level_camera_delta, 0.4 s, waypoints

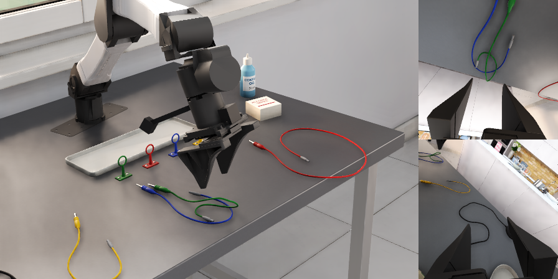R -472 503 872, 87 34 -36, -6 -66 -75, 75. L -9 563 1074, 32 92 -22, 58 -1 82, 61. Camera 635, -1 42 91, 100 2 0

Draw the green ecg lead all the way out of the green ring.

R500500500 L453447539501500503514
